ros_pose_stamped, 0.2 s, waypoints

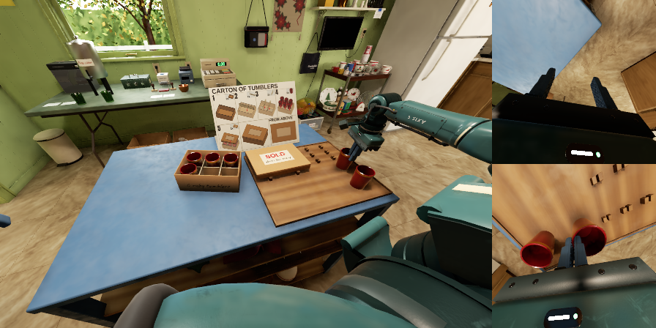R 366 -629 86, 7 -2 -100, 92 -39 7, 4. L 445 327 198, 27 0 -96, -24 97 -7, 68. Base. Head -27 40. Camera 105 -39 474, 68 -35 -65, -45 -89 0
right_pose: {position: {x: 0.3662, y: -0.6294, z: 0.0863}, orientation: {x: 0.835, y: 0.550, z: 0.021, w: 0.029}}
right_gripper: {position: 0.0040}
left_pose: {position: {x: 0.4451, y: 0.3273, z: 0.1976}, orientation: {x: -0.127, y: 0.983, z: -0.019, w: 0.134}}
left_gripper: {position: 0.0684}
base: {forward: 0.0000, left: 0.0000, turn_left: 0.000}
head: {pan: -0.470, tilt: 0.702}

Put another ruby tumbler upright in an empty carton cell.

right_pose: {position: {x: 0.3653, y: -0.6289, z: 0.1272}, orientation: {x: 0.835, y: 0.549, z: 0.022, w: 0.029}}
right_gripper: {position: 0.0000}
left_pose: {position: {x: 0.4447, y: 0.3276, z: 0.1979}, orientation: {x: -0.127, y: 0.983, z: -0.019, w: 0.134}}
